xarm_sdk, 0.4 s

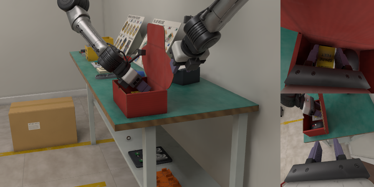R 7 -248 193, 10 76 -64, 99 -13 0, 36. L 3 22 59, 71 -9 -70, -12 -99 0, 48. Base. Camera -491 -1083 395, 38 88 -28, 91 -40 -3
right.set_servo_cartesian([7.0, -248.4, 193.4, 179.9, -50.1, 82.9])
right.set_gripper_position(322)
left.set_servo_cartesian([2.5, 21.7, 58.8, 179.8, -45.4, -6.8])
left.set_gripper_position(430)
base.move(0.0, 0.0, 0.0)

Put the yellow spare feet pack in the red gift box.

right.set_servo_cartesian([7.0, -248.3, 193.4, 179.9, -50.2, 82.7])
left.set_servo_cartesian([2.8, 21.6, 45.8, 180.4, -45.0, -7.2])
left.set_gripper_position(566)
base.move(0.0, -0.2, 0.0)
